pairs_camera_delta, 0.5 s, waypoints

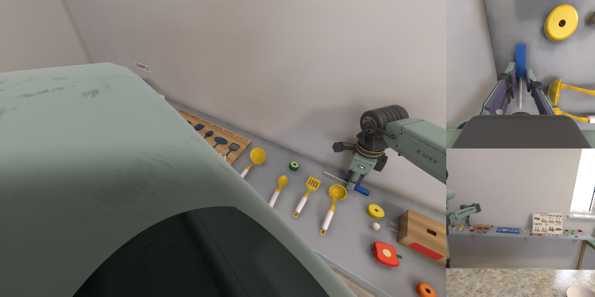R 417 110 644, 15 71 69, -62 61 -49, 17. Base. Camera 551, 0 -71 -70

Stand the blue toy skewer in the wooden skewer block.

position x=+1 y=-22 z=-23 grip=-17 | base forward=+0 left=+0 turn_left=+0.0
